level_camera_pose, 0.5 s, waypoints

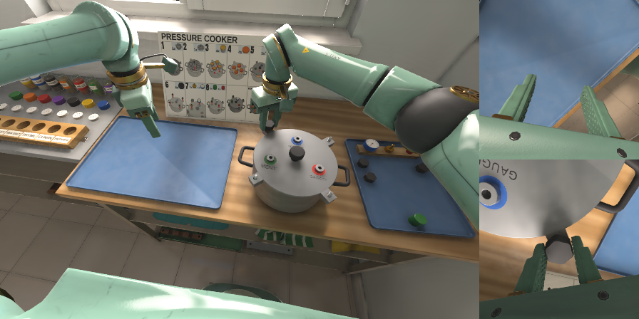R 88 395 417, -1 100 0, -93 -1 -38, 31. L -222 343 362, 1 100 1, 31 1 -95, 56. Base. Head 8 54. Camera 1316, 0 81 59, 100 0 0
R522599354499600500407499462031 L445586340501600501531501405056 B500500500 E500500

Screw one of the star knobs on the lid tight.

R522599354499600499439498420045 E499500
